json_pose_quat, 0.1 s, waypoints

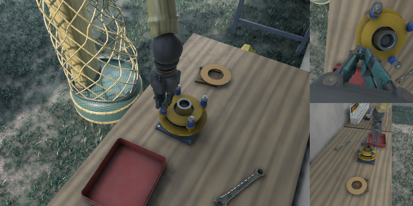R 556 -739 152, -1 0 -100, 94 -34 -1, 13. Camera 626 -1288 815, -12 63 -77, 98 18 0
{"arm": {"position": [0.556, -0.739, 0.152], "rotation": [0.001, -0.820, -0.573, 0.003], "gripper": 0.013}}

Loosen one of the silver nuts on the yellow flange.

{"arm": {"position": [0.556, -0.739, 0.151], "rotation": [0.000, -0.824, -0.566, -0.001], "gripper": 0.025}}
